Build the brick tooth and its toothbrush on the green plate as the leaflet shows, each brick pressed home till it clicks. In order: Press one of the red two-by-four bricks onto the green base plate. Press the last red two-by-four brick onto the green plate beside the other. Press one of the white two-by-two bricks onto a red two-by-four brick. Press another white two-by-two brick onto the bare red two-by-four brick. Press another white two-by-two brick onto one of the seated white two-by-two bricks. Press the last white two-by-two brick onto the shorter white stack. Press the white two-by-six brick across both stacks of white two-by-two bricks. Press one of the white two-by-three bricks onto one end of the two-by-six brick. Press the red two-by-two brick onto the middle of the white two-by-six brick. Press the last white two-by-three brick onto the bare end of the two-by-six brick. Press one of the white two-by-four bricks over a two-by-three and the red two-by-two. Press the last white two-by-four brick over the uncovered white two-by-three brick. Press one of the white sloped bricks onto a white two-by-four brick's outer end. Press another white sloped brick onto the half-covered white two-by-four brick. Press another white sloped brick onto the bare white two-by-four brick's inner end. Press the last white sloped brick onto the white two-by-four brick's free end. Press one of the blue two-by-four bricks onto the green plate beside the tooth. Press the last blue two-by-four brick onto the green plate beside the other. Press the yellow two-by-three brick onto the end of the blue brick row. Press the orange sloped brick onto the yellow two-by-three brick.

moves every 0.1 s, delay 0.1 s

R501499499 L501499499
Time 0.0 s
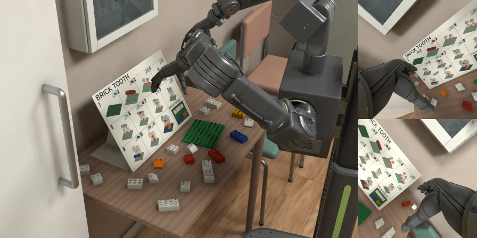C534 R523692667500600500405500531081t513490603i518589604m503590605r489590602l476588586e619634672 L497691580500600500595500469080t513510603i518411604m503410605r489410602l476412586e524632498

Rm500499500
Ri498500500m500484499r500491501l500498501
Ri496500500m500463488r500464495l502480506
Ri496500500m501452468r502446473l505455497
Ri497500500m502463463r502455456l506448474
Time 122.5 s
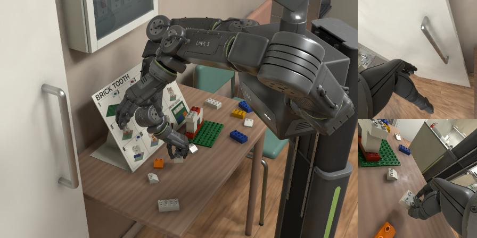C534 R503754576500600500600500505017t512518605i512559605m506537556r491534550l482534545e491661624 L481655485500600500594500533080t513510603i518411604m503410605r489410602l476412586e552596436

R501497500 L501497500
R501491500e501493501 L501491500e498493499
R501482500e501484500 L501482500e498484499
R502473500e501475501 L502473499e499476499
R501467500e501470501 L502467499e500472500
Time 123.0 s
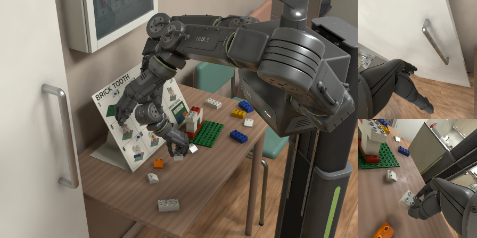C534 R503749576500600500600500505017t512518605i512559605m506537556r491534550l482534545e492656625 L480650485500600500594500533080t513510603i518411604m503410605r489410602l476412586e552592436

R501466500e500470501 L502466499e500471500
R501468500e500470500 L501468500e500471501
R501473499e499473498 L501473500e499473500
R501481499e498479496 L501481500e497477500
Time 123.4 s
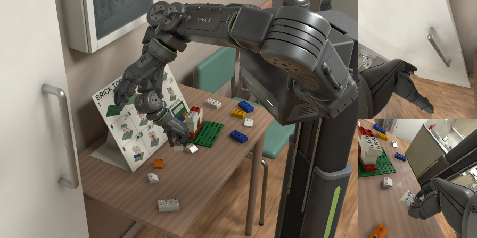C534 R503739576500600500600500505017t512518605i512559605m506537556r491534550l482534545e492647625 L481640485500600500594500534080t513510603i518411604m503410605r489410602l476412586e553582436

hold
hold
hold
hold
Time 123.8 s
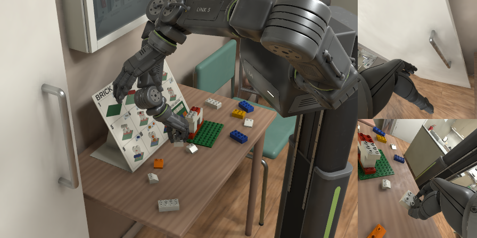C534 R503737576500600500600500506017t512518605i512559605m506537556r491534550l482534545e492644625 L480638485500600500594500533080t513510603i518411604m503410605r489410602l476412586e552578436

B500500499
B499498492
B497495478
B494493461
B491490447
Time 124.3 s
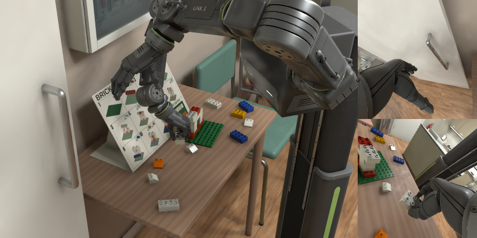C534 R507737582500600500600500499017t512518605i512559605m506537556r491534550l482534545e498644632 L478638493500600500596500528080t513510603i518411604m503410605r489410602l476412586e547578440

B490488438
B489486432
B489486430
B489487432
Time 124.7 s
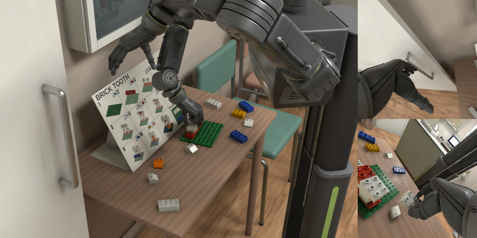C534 R520737605500600500598500480017t512518605i512559605m506537556r491534550l482534545e522643655 L475637523500600500600500508080t513510603i518411604m503410605r489410602l476412586e531578457

B490489439
B492490449
B494492462
B496495477
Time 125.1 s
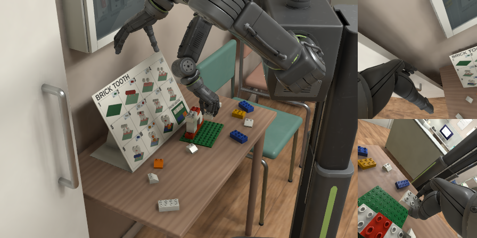C534 R534737620500600500593500464017t512518605i512559605m506537556r491534550l482534545e543644669 L476637546500600500600500492080t513510603i518411604m503410605r489410602l476412586e521578472

hold
hold
hold
hold
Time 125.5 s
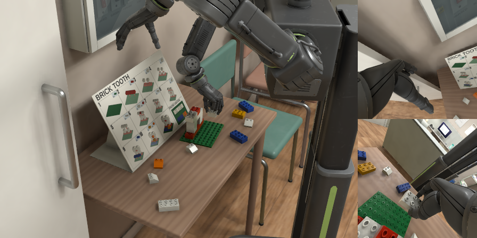C534 R535737621500600500593500463017t512518605i512559605m506537556r491534550l482534545e545644670 L476638548500600500600500491080t513510603i518411604m503410605r489410602l476412586e521579473

hold
R500493503
R496487508
R486484521
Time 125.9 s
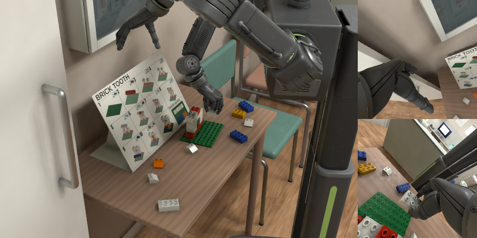C534 R535735622500600500593500463017t512518605i512559605m506537556r491534550l482534545e546643671 L476637548500600500600500491080t513510603i518411604m503410605r489410602l476412586e521578474

R478486534
R473496542
R473508543
R479516533
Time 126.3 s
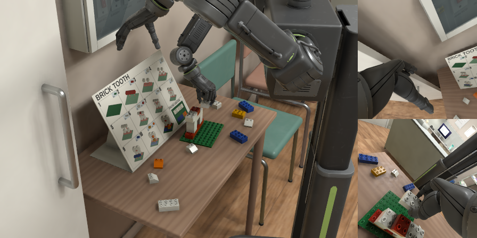C534 R527733634500600499593500463017t512518605i512559605m506537556r491534550l482534545e548641672 L476637548500600500600500491080t513510603i518411604m503410605r489410602l476412586e521578474

R487520522
R493517510
R498514504t501506499e493504495
hold
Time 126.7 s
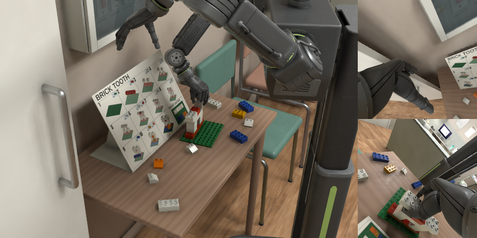C534 R523739640500600499593499463017t512518605i512559605m506537556r491534550l482534545e546644671 L476638548500600500600500491080t513510603i518411604m503410605r489410602l476412586e521578474

hold
hold
hold
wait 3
R498499497502499500500
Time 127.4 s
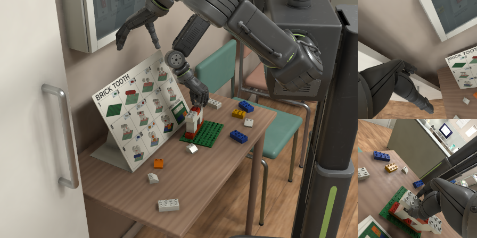C534 R523740640500600500593500463017t513519605i512559605m506537556r491534550l482534545e545644670 L476637548500600500600500491080t513510603i518411604m503410605r489410602l476412586e521578474

R496499496504498500500
hold
R498500498
R500501499501499500500
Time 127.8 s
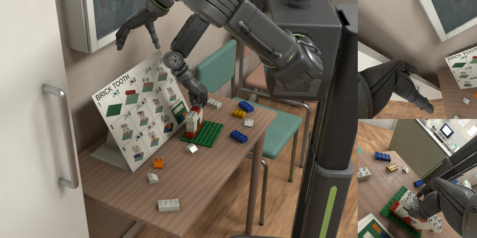C534 R522740639500600503594501465017t513519605i512559605m506537556r491534550l482534545e543644669 L476638548500600500600500491080t513510603i518411604m503410605r489410602l476412586e521578474

R501503499
R501503499
R501502499
R501501499
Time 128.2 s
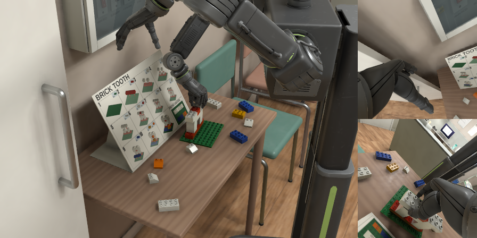C534 R522741639500600503594501465017t513519605i512559605m506537556r491534550l482534545e543644669 L476637548500600500600500491080t513510603i518411604m503410605r489410602l476412586e521578474

hold
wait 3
R501504500t500516496i502485496m500500501
R501507500t502530489i505471489
R501509499t505541479i508461478m500501499r500501499l500501499
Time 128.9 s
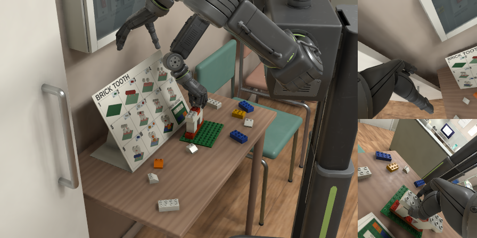C534 R522741639500600503594501465015t512519605i512558605m506537556r491534550l482534545e543645668 L476637548500600500600500491080t513510603i518411604m503410605r489410602l476412586e521578474

R501510499t505541479i508461478m500500498r500501498
R501509499t505541478i508460477l500501498
Rm500500498r500501498
Rt505540479i508460478
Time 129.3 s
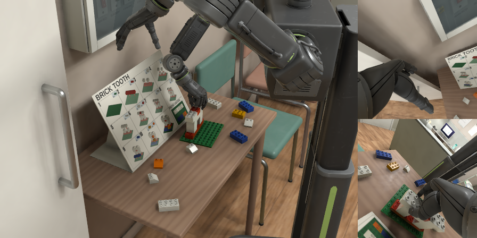C534 R522743639500600503594501465014t513521604i513558605m506537554r491536548l482535544e542646668 L476637548500600500600500491080t513510603i518411604m503410605r489410602l476412586e521578474

R502507500
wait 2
R502504500t502522493i504477493
R502501500t501500500i500499500
R502500500t500499500i500501500
R502499500t500499500i499502500
R502497500t500499500i500502500
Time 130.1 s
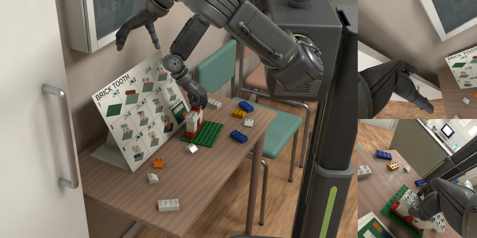C534 R522743639500600503594501465018t513518604i513560605m506537554r492536548l482535543e542646668 L476638548500600500600500491080t513510603i518411604m503410605r489410602l476412586e521578474

R501494499t500499500i500502500
R501486498t500491500i500509500m500499503r500500501l500500501
R500479494500501500500t500489500i500510500m500500505r500500503l500500503
R496475477500506500500t500492500i500507500m500499506r500499504l500498504e498489501
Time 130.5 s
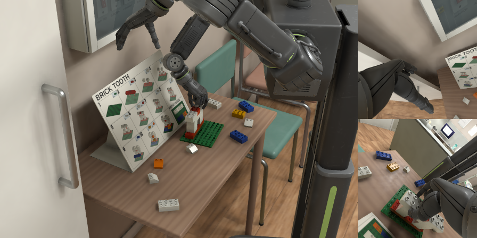C534 R522739639500600503594501465028t513512604i513568605m506536556r492536549l481535544e544644669 L476637548500600500600500491080t513510603i518411604m503410605r489410602l476412586e521578474

R491476457500512500500m500500505l500499502e489492495
R486484438499517500500m500500504r500498504l501498503e478499486
R483493427499520500500
R482501420499522500500r500499503
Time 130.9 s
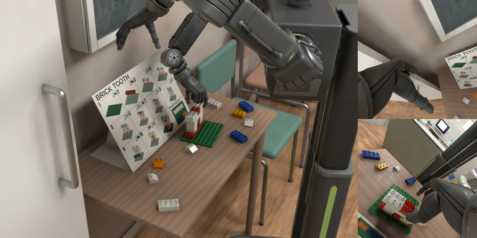C534 R519734626500600503589501454032t513508604i513570605m506536561r492534553l482533548e539643666 L476637548500600500600500491080t513510603i518411604m503410605r489410602l476412586e521578474

R482506418499523500500l500500501e468517469
R482509417499523501500l500500501e467517465
R482510418498523501500r500500501e468518462
R482511417498523501500e470519459
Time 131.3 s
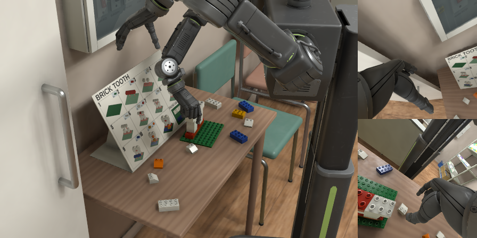C534 R512736596501600503572501431033t513508604i513570605m506537562r492534555l482532550e528648656 L476637548500600500600500491080t513510603i518411604m503410605r489410602l476412586e521578474

R482511417498523501500e472520456
R482512417498523501500e474519452
R482513418498523501500e476519449 L501500499
R482513418499523501500e478517445
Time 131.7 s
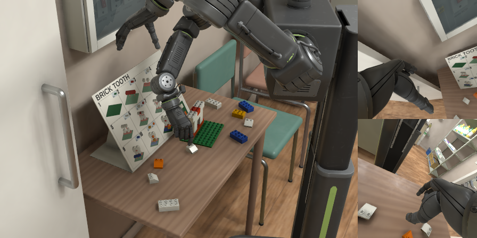C534 R505740570501600502553501415033t513508604i513570605m506537562r492534555l482532550e519654641 L476637548500600500600500491080t513510603i518411604m503410605r489410602l476412586e521578474

R482514418499523502500e481517441
R482516418499523502500e484516436
R482519420498523502500e489517433
R484525426498521502500
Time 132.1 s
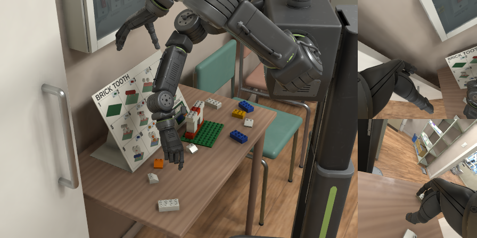C534 R500745547501600501533501406033t513508604i513570605m506537562r492534555l482532550e513659621 L476638548500600500600500491080t513510603i518411604m503410605r489410602l476412586e521578474

R486529435499519502500
R491530454499513502500
R495526474
R499518489
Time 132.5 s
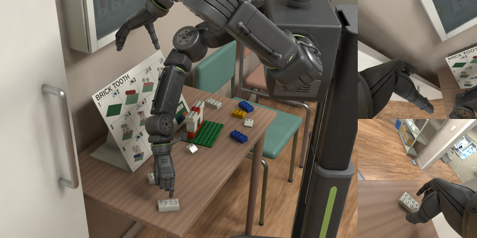C534 R496754528501600501514500401033t513508604i513570605m506537562r492534555l482532550e515667604 L476638547500600500600500491080t513510603i518411604m503410605r489410602l476412586e521578474

R500510497499502501500
hold
hold
hold
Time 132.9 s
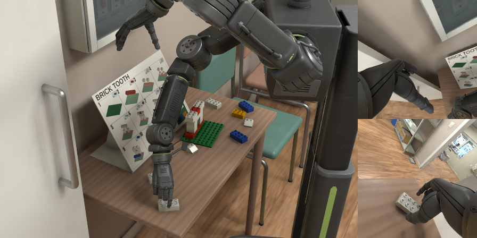C534 R495757526500600500512500401033t513508604i513570605m506537562r492534555l482532550e517669602 L476638548500600500600500491080t513510603i518411604m503410605r489410602l476412586e521578474

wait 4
R501499501
hold
hold
R502504501500499500500t500506500i500494500
R503510502
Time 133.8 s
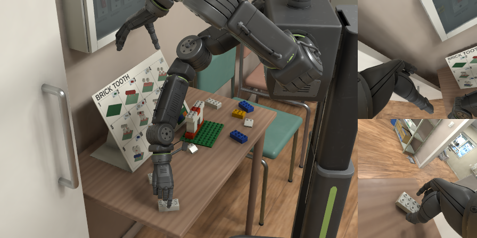C534 R495758526500600500512500401029t513511604i513568605m506537562r492534555l482532550e517670602 L476638548500600500600500491080t513510603i518411604m503410605r489410602l476412586e521578474

R504514501
R503515501t500504500i500495500
R502510501t500504500
hold
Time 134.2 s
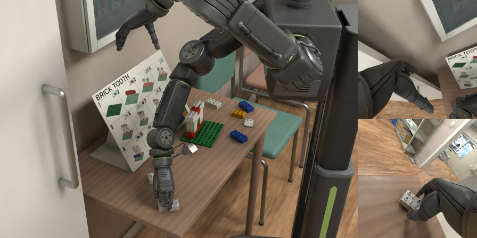C534 R496762527500600500513500401022t513515604i513562605m506537562r492534555l482532550e520674601 L476638548500600500600500491080t513510603i518411604m503410605r489410602l476412586e521578474

Rt500509499i501491499r500500499
R501500500t500501500i500499500r500501500
Rt500505499i500495499
Rt501511498i501490498m500500498r500500498l500501498
Rt501512497i502488497m500500497l501500498
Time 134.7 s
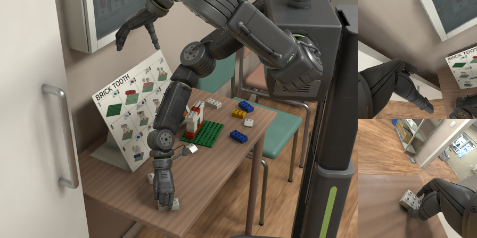C534 R496763526500600500513500401016t513519604i513559605m506537562r492534555l482533549e520674600 L476638548500600500600500491080t513510603i518411604m503410605r489410602l476412586e521578474

Rt500510498i501490498
Rt500507499i501493499m500500497r500500498l501501498
Rt500505499i500495499m500500497r500500498l501500498
R502495501t500504500r500500498l500500498
R503486502500499500500i500495499m500500498r500500498l500500498
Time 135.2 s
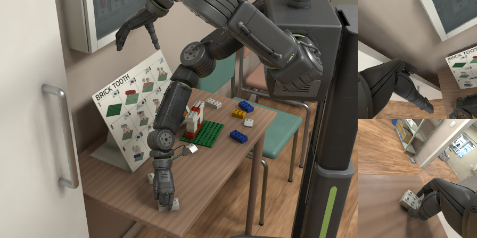C534 R496762526500600500513500401017t513519604i513559605m506537557r492534552l483533546e520674600 L476638548500600500600500491080t513510603i518411604m503410605r489410602l476412586e521578474

R512476507500496500500r500501498l500501499
R527467515500491500500t501505499i501496499e484474532
R541466527501490500500e487473546
R549467537e494477555
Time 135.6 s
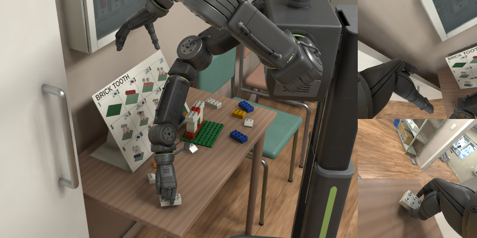C534 R502754530499600500520500402017t513518604i513559605m506537556r492535550l482534545e515666609 L476638547500600500600500491080t513510603i518411604m503410605r489410602l476412586e521578474

R545471539500499500500e499480554
R535477536500504499500e502483546
R525482533499510499500e507489543
R520484534500516499500e517499549
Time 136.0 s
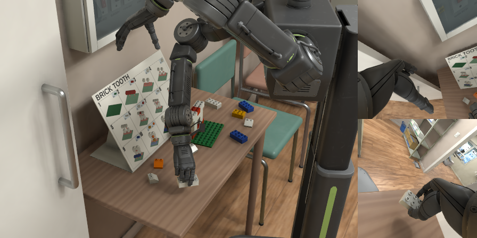C534 R513747541499600500519500402017t513519604i513559605m506537556r492535550l482534545e515660625 L476638548500600500600500491080t513510603i518411604m503410605r489410602l476412586e521578474

R519483541500524499500
R519479550500533499500
R516478559499541500500
R513477564500547501500
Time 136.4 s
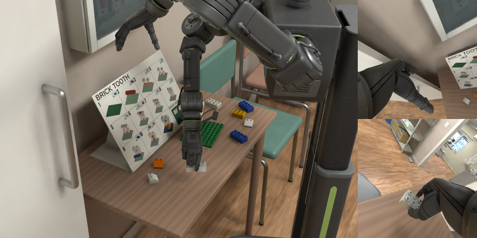C534 R519741554500600500492500400017t513519604i513559605m506537556r492535550l482534545e530666647 L476638548500600500600500491080t513510603i518411604m503410605r489410602l476412586e521579473

R509479567500549501500
R506481567501550501500
R503483567501550500500
R500485566500551500500
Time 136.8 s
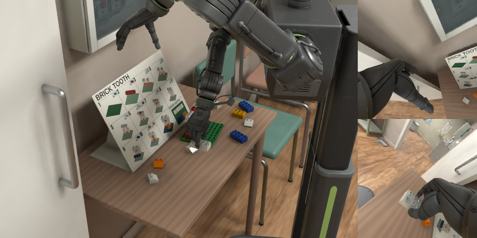C534 R522734575500600500442500419017t513519604i513559605m506537556r492535550l482534545e555667666 L476638548500600500600500491080t513510603i518411604m503410605r489410602l476412586e521579474

R498487566500551500500e548481526
R495489566500551501500e538479520
R493492565501551501500e529480516
R490494565501551500500
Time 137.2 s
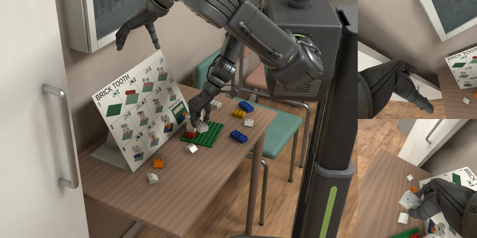C534 R520730599500600499405500470017t513519604i513559605m506537556r492535550l482534545e569661673 L476638548500600500600500491080t513510603i518411604m503410605r489410602l476412586e521579474

R489498563501549500500
R489501560501547500500
R491507550501540500500
R494512538501530500500
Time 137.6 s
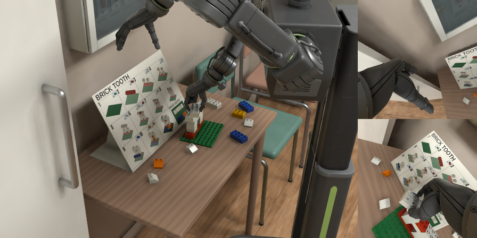C534 R517729617500600499401500516017t513519604i513559605m506537556r492535550l482534545e574657676 L476638548500600500600500491080t513510603i518411604m503410605r489410602l476412586e521578474

R497515523501519500500
R499515512501510500500
R501511505
R501507501
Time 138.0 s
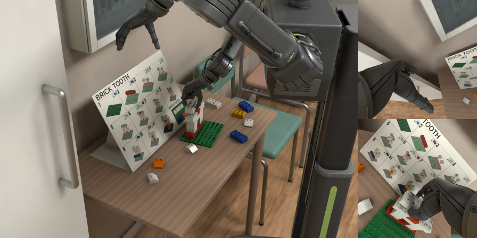C534 R515734625500600500407500537017t513519604i513559605m506537556r492535550l482534545e574658675 L476638548500600500600500491080t513510603i518411604m503410605r489410602l476412586e521578474

hold
hold
hold
R501499499
